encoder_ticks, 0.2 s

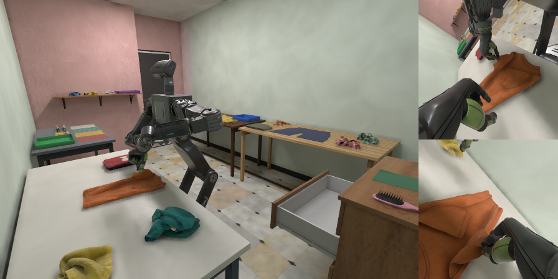R joints 36 10 -91 126 -4 -114 78, 271 37 864, 6 -8 -100, 98 18 5, 0, tips 15 38 125, 22 50 126, 5 50 126, -13 47 122, -28 49 109. L joints 71 86 -84 121 111 -51 -72, 353 278 955, 22 0 -98, 1 100 1, 13, tips 15 -27 124, 15 -67 125, 7 -43 74, -10 -40 66, -21 -39 59. Torso joints 463. Base. Camera 634 1254 1370, -57 -77 -27, -80 60 -2
2459,2159,1018,3485,2000,752,2935,0,15,38,125,22,50,126,5,50,126,-13,47,122,-28,49,109,2850,3022,1090,3426,3312,1467,1231,13,15,-27,124,15,-67,125,7,-43,74,-10,-40,66,-21,-39,59,463,0,0,2048

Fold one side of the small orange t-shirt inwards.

2460,2101,1009,3444,1969,737,2849,0,21,77,102,18,27,114,5,38,119,-13,47,122,-28,50,109,2850,3022,1089,3427,3311,1468,1232,13,15,-26,124,15,-67,125,7,-43,73,-10,-41,66,-21,-39,59,464,0,0,2048
